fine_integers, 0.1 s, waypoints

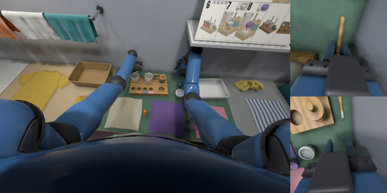R 675 -212 118, 12 26 -96, 99 -3 12, 41. L 729 202 19, 12 26 -96, 99 3 13, 26. Base. Camera 95 4 725, 47 3 -88, 7 -100 0
67465,-21179,11773,-21443,-21217,-4122,4053,72860,20242,1888,-20833,-21796,-4233,2641,0,0,0

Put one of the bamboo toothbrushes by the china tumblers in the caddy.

67398,-21209,11843,-21542,-21185,-4108,4053,72928,20199,1933,-20838,-21796,-4236,41,-28,-39,1
